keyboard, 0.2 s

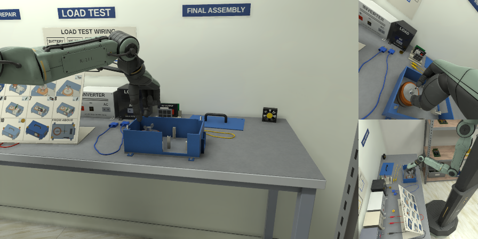R -125 259 874, 1 100 0, 37 0 93, 14, tips 20 32 148, 20 79 150, 8 52 89, -14 48 79. Base. Camera 381, 0 30 95, 100 0 0

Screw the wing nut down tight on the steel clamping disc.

> q1 x3
